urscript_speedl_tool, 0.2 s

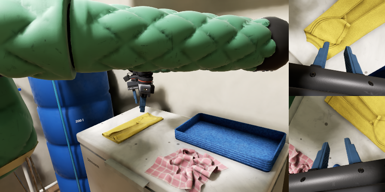R -43 339 866, -20 98 0, -9 -2 100, 34. L -60 379 1080, 7 98 -21, -99 9 9, 34. Base. Camera 504, -3 31 95, 100 10 0

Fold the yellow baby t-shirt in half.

speedl(in_tool([-0.102, 0.043, 0.004, -0.10, 0.17, 0.66]), a=5) # right
rq_move(176) # right
speedl(in_tool([-0.050, 0.002, 0.017, 0.14, 0.14, -0.62]), a=5) # left
rq_move(176) # left
set_base([0.000, 0.000, 0.00])
